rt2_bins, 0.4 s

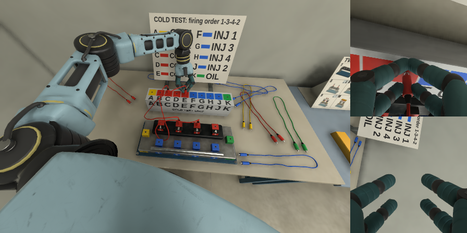R 510 -290 1238, 70 69 -21, 8 21 97, 30, tips 19 -23 131, 19 23 131, -19 23 131, -19 -23 131. L 547 170 948, -17 -20 -96, 57 -82 7, 0, tips 19 4 129, 19 -5 130, -19 -13 131, -19 10 130. Base. Head 25 58. Camera 115 28 1392, 48 22 -85, 42 -91 0

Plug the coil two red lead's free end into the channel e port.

0 128 128 128 128 128 128 186 128 128 128 128 128 128 128 128 128 128 128 128 127 128 117 128 128 128 255 128 128 128 128 128 128 128 128 128 128 128 128 128 128 128 128 128
